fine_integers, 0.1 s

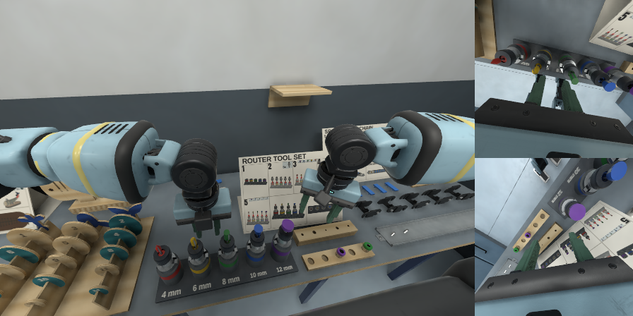R 325 -272 236, 0 1 -100, 59 81 1, 58. L 328 17 231, 1 1 -100, -1 -100 -1, 32. Base. Head -10 36. Camera 104 -16 605, 80 -15 -58, -18 -98 0
32471,-27155,23611,-9743,-29860,-108,5843,32805,1729,23091,-31276,166,-150,3243,0,0,0,-1794,6196

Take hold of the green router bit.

32481,-27141,23618,-9741,-29860,-124,5843,32768,-1813,22828,-31321,168,-186,3243,2,7,1,-1792,6197
